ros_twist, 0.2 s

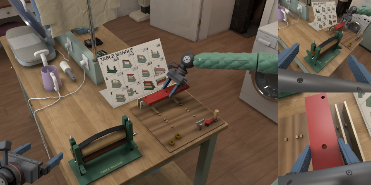R 874 -260 109, 3 64 -77, 100 -5 0, 58. L 629 471 365, 53 -76 -37, -82 -58 0, 110. Base. Camera 1 536 1032, 64 -45 -62, -58 -81 -1

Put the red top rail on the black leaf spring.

right_twist: {linear: {x: -0.009, y: 0.039, z: 0.180}, angular: {x: 0.00, y: 0.00, z: 0.00}}
right_gripper: {position: 0.048}
left_twist: {linear: {x: 0.000, y: 0.000, z: 0.000}, angular: {x: 0.00, y: 0.00, z: 0.00}}
left_gripper: {position: 0.110}
cmd_vel: {linear: {x: 0.000, y: 0.000}, angular: {z: 0.00}}
